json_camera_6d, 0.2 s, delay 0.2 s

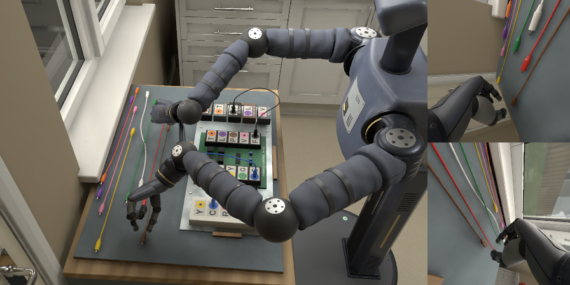R -156 -77 1362, 9 3 100, -99 -9 10, 8, tips 15 30 124, 15 63 125, 6 44 74, -10 40 66, -21 39 59. L -188 222 1066, -5 100 4, 100 6 -5, 9, tips 15 -29 124, 15 -64 126, 6 -44 74, -10 -40 66, -21 -39 59. Base. Camera 977, 1 -70 -71
{"right": {"position": [-0.156, -0.077, 1.362], "rotation": [-0.095, 0.995, -0.017, -0.991, -0.093, 0.095], "gripper": 0.008, "thumb": [0.015, 0.030, 0.124], "index": [0.015, 0.063, 0.125], "middle": [0.006, 0.044, 0.074], "ring": [-0.010, 0.040, 0.066], "little": [-0.021, 0.039, 0.059]}, "left": {"position": [-0.188, 0.222, 1.066], "rotation": [0.047, -0.033, 0.998, 0.997, 0.055, -0.045], "gripper": 0.009, "thumb": [0.015, -0.029, 0.124], "index": [0.015, -0.064, 0.126], "middle": [0.006, -0.044, 0.074], "ring": [-0.010, -0.040, 0.066], "little": [-0.021, -0.039, 0.059]}, "base": [0.000, 0.000, 0.000]}

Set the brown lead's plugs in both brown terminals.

{"right": {"position": [-0.156, -0.059, 1.377], "rotation": [-0.096, 0.969, 0.226, -0.986, -0.123, 0.108], "gripper": 0.009, "thumb": [0.015, 0.030, 0.124], "index": [0.015, 0.064, 0.125], "middle": [0.006, 0.044, 0.073], "ring": [-0.010, 0.040, 0.066], "little": [-0.021, 0.039, 0.060]}, "left": {"position": [-0.189, 0.239, 1.083], "rotation": [0.029, 0.205, 0.978, 0.998, 0.049, -0.040], "gripper": 0.009, "thumb": [0.015, -0.029, 0.124], "index": [0.015, -0.064, 0.125], "middle": [0.007, -0.044, 0.074], "ring": [-0.009, -0.040, 0.065], "little": [-0.021, -0.040, 0.059]}, "base": [0.000, 0.000, -0.001]}
